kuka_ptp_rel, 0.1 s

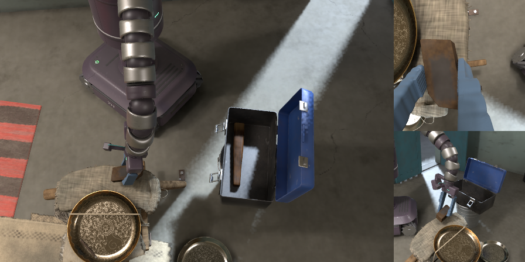R joints 32 33 7 6 -16 21 -85, 430 -485 450, -27 -12 -95, -72 69 12, 56. Torso joints 21. Camera 1014 -798 1938, -28 36 -89, 77 63 1

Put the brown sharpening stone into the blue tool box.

PTP_REL {A1 -0.70, A2 -1.20, A3 0.48, A4 1.65, A5 -2.55, A6 -1.47, A7 0.98}
GRIP(46.3)
